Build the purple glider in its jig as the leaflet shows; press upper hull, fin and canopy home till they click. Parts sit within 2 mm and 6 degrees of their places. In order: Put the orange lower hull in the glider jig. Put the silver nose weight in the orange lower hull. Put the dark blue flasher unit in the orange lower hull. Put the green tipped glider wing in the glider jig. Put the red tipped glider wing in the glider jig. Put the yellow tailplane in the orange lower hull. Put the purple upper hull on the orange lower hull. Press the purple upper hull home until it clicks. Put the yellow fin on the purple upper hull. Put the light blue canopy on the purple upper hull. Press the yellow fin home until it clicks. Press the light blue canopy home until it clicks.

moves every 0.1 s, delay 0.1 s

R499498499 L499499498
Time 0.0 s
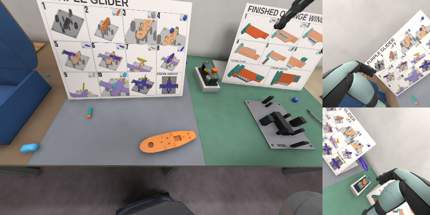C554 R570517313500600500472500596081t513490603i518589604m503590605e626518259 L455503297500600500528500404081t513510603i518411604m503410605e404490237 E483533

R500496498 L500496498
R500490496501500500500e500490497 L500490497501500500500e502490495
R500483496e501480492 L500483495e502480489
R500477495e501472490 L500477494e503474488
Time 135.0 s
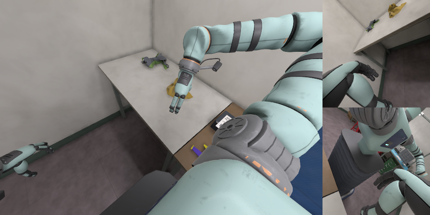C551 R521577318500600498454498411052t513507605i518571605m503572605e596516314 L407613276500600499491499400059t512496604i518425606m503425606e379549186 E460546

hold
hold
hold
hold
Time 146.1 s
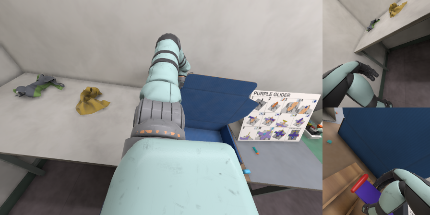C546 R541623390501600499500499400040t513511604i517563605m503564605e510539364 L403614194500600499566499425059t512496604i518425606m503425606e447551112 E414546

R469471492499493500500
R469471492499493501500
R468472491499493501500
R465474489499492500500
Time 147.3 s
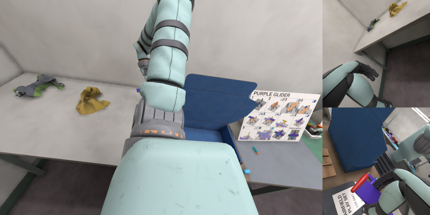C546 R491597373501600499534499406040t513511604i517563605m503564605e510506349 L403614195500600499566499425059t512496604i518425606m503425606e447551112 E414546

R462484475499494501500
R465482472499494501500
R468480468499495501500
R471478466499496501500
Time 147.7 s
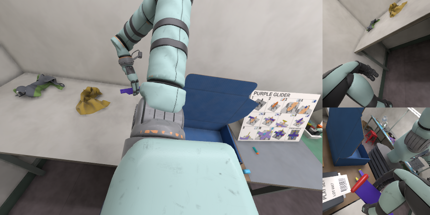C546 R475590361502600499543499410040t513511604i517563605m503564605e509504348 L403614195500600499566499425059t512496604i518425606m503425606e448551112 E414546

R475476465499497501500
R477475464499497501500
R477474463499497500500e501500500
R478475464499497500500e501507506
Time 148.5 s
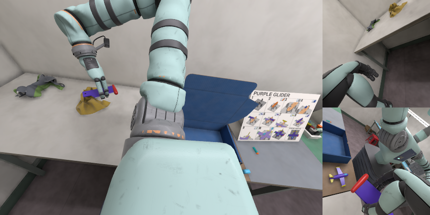C546 R454570332501600500552500415040t513511604i517563605m503564605e508504348 L403614195500600500566499425059t512496604i518425606m503425606e448551112 E414546

hold
hold
hold
hold
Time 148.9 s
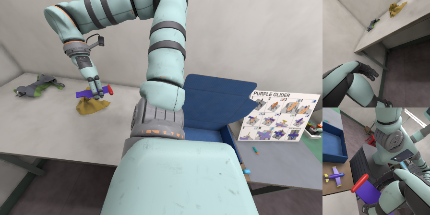C546 R453568329501600499553498415040t513511604i517563605m503564605e507506350 L403614195500600500566499425059t512496604i518425606m503425606e448551112 E414546

R501498499
B497500499
B491500497
B483500494
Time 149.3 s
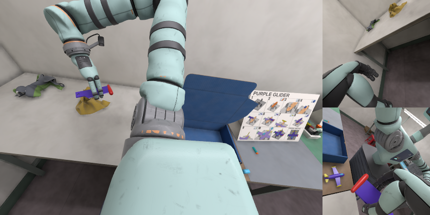C546 R453569329502600499553498415040t513511604i517563605m503564605e507506350 L403614195501600500566499425059t512496604i518425606m503425606e448551112 E414546

B476500492
B470500490
R505498499 B464500487
B458501485
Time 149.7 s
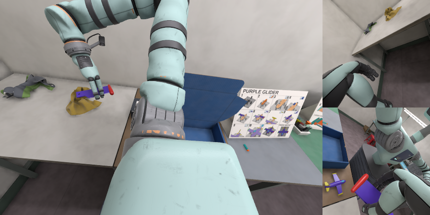C546 R453568329501600499553498415040t513511604i517563605m503564605e505505349 L404614195500600500566500425059t512496604i518425606m503425606e447551112 E414546

B453501484
B448501482
B444501480
B440501479
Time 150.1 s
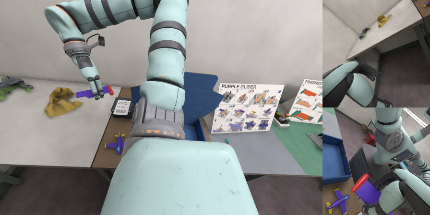C546 R453568329501600499553498415040t513511604i517563605m503564605e504505350 L403614195500600500566499425059t512496604i518425606m503425606e446551112 E414546

B436501478
B433501477
Rt500510499i500494499 B431501476
B429502475
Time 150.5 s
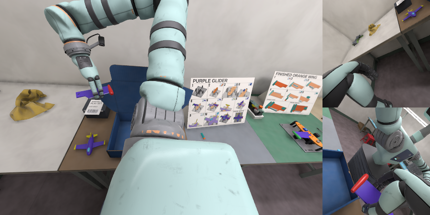C546 R453568329501600499553498415040t513511604i517563605m503564605e502505350 L403614195500600499566499425059t512496604i518425606m503425606e445551111 E414546

B428502475
B429501475
B429501476
B430502476
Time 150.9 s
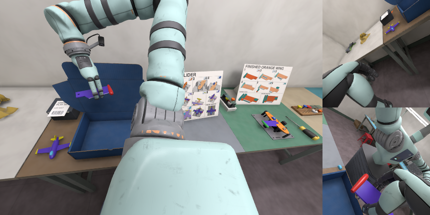C546 R453568329501600499553498415040t513511604i517563605m503564605e501506350 L403614195500600500566500425059t512496604i518425606m503425606e444551112 E414546

B431502476
B434501477
B437501478
B441501479
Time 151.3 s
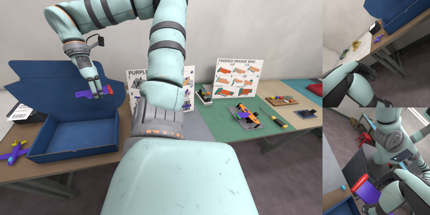C546 R452568329501600499553498415040t513511604i517563605m503564605e501506350 L403614195500600500566500425059t512496604i518425606m503425606e445551112 E414546

B444501481
B449501483
B455501484
B460500486
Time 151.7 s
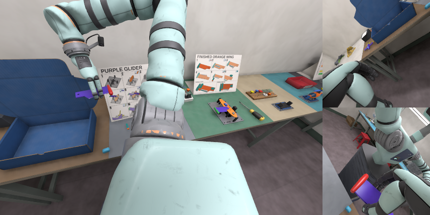C546 R452568329501600499553498415040t513511604i517563605m503564605e502506350 L402614195500600499566500425059t512496604i518425606m503425606e445551112 E414546

B465500488
B472500490
B479500492
B485500495
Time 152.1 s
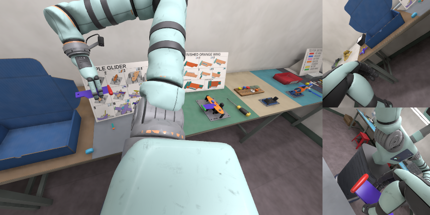C546 R452568329501600499553498415040t513511604i517563605m503564605e503506350 L402614195500600500566500425059t512496604i518425606m503425606e446551112 E414546

B492500497
B496500499
B496497498
B491492496
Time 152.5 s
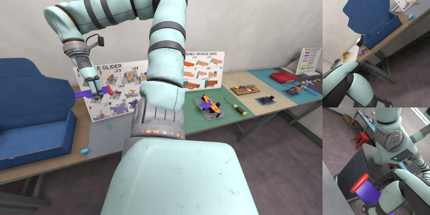C546 R452568329501600499553498415040t513511604i517563605m503564605e506506350 L403614195500600500566499425059t512496604i518425606m503425606e447551112 E414546

B485487494
R507499503500500501500 B480483491
B475479489
R504499502 B470475487
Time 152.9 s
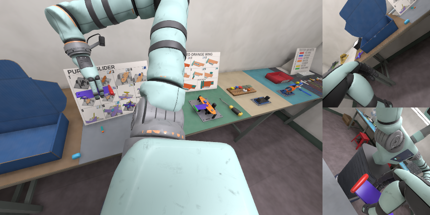C546 R453568329501600499553499415040t513511604i517563605m503564605e506505349 L404614195500600500566500425059t512496604i518425606m503425606e448551111 E414546

B466471485
B462468483
B458466482
B455463481
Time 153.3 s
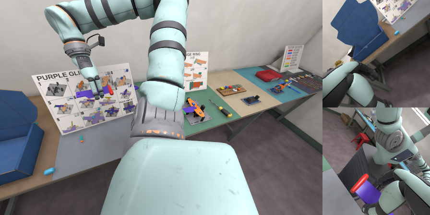C546 R453568329501600499553499415040t513511604i517563605m503564605e504505348 L403614195500600500566499425059t512496604i518425606m503425606e447551110 E414546

B452460479
B449458478
B447457477
B446456476
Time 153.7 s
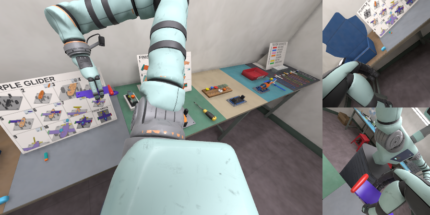C546 R453568329501600499553499415040t513511604i517563605m503564605e503505347 L403614195500600500566499425059t512496604i518425606m503425606e446551109 E414546

B445455476
B445454476
B445455476
B446456476
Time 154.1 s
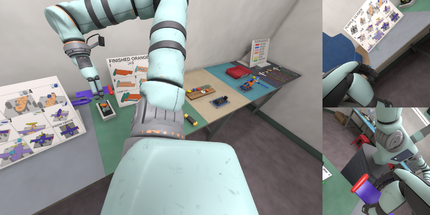C546 R453568329501600499553499415040t513511604i517563605m503564605e503505347 L403614195500600499566499425059t512496604i518425606m503425606e446551109 E414546

B447456477
B448457478
B450460479
B453462480
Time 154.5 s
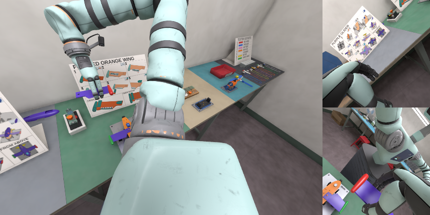C546 R453569329501600499553498415040t513511604i517563605m503564605e503506347 L403614195500600499566499425059t512496604i518425606m503425606e446551109 E414546

B457464481
B461467483
B465471484
B469474486
